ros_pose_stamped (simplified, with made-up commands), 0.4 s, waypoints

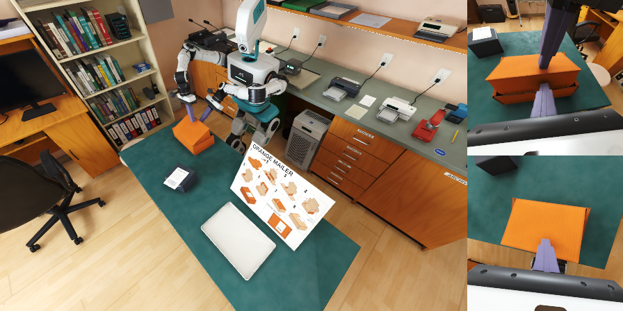R 550 -20 137, 6 21 -98, -1 -98 -21, 0. L 498 -15 97, 74 -14 -66, -7 -99 13, 0. Base. Camera 1013 851 920, -43 -47 -77, -72 69 -2
right_pose: {position: {x: 0.5496, y: -0.0199, z: 0.1375}, orientation: {x: -0.994, y: 0.007, z: -0.029, w: 0.104}}
right_gripper: {position: 0.0000}
left_pose: {position: {x: 0.4976, y: -0.0154, z: 0.0973}, orientation: {x: 0.912, y: -0.007, z: 0.405, w: 0.073}}
left_gripper: {position: 0.0000}
base: {forward: 0.0000, left: 0.0000, turn_left: 0.000}

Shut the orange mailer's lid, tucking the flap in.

right_pose: {position: {x: 0.5472, y: -0.0199, z: 0.1330}, orientation: {x: -0.994, y: 0.006, z: -0.026, w: 0.103}}
left_pose: {position: {x: 0.4973, y: -0.0154, z: 0.0962}, orientation: {x: 0.911, y: -0.007, z: 0.405, w: 0.073}}
base: {forward: 0.0001, left: 0.0000, turn_left: 0.000}
